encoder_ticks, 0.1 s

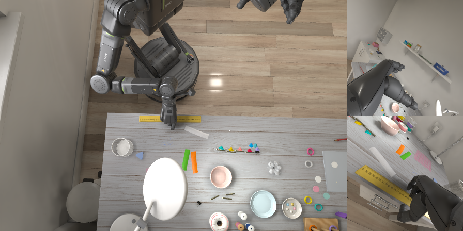R joints 14 45 -26 121 9 -97 78, 414 -327 -2, 0 1 -100, 72 -69 0, 27, tips 16 18 106, 16 76 107, 6 44 75, -10 40 66, -21 39 59. L joints 94 -3 -29 108 22 -100 108, 463 -72 625, 45 -86 -23, -89 -43 -15, 96, tips 15 12 123, 21 -106 124, 4 -106 125, -13 -107 122, -28 -104 102. Torso joints 244. Camera 563 -466 1056, -15 14 -98, 69 72 0
2213,2558,1750,3428,2148,942,2934,27,16,18,106,16,76,107,6,44,75,-10,40,66,-21,39,59,3119,2016,1714,3281,2303,910,3282,96,15,12,123,21,-106,124,4,-106,125,-13,-107,122,-28,-104,102,244

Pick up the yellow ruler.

2211,2557,1749,3426,2146,946,2935,27,16,18,106,16,76,108,6,43,75,-10,40,66,-21,39,60,3119,2016,1714,3281,2303,910,3282,96,15,12,123,21,-106,124,4,-106,125,-13,-107,122,-28,-104,102,244
